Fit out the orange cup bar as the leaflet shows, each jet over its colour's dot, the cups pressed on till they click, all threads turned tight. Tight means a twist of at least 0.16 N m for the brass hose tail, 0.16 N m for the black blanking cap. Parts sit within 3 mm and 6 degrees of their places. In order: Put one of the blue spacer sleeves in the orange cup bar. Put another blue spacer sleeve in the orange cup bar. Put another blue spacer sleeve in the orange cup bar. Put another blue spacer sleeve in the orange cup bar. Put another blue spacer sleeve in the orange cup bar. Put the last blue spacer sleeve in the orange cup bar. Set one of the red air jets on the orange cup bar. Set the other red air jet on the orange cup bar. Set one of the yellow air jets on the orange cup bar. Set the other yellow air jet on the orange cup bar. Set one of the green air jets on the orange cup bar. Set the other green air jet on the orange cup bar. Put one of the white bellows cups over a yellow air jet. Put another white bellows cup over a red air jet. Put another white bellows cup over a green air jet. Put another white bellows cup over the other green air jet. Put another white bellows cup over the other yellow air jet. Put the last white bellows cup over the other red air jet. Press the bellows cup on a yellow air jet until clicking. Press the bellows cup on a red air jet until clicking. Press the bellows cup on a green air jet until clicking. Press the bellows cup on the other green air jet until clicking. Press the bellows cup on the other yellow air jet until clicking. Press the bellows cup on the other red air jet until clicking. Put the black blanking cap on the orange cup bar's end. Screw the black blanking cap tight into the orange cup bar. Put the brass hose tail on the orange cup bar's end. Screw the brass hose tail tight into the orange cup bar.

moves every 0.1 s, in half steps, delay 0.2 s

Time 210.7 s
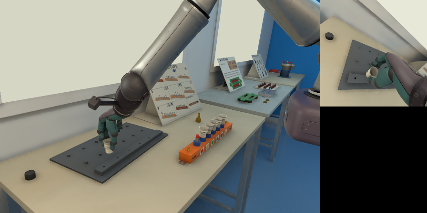C517 R469583417499600500436500576023t515527624i525564625m506566625r490540559l479540553e539462390

R609482544t503521493i497487496r500501498l500501499e529478427
R594484538t503524492i497485495m500490496r499501499l500501499e524476475
R590488536t503525492m500489496
R602486545t502517495i498488496m500493497r500501499l500501499
R618482550r500502499
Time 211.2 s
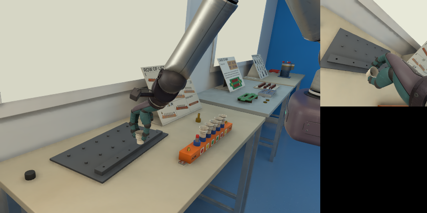C517 R491579426499600500435499576022t515528624i524564626m506566625r490541557l478541551e547453378

R628478553
R631478551i498489497
R634478551
R632480552
R629488552499498498500
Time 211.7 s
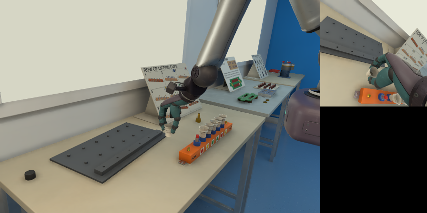C517 R516576437499600500436499577023t515527624i524564626m506566625r490543556l478542551e556441401

R619500547
R586514534
R553524521
R523522508
hold
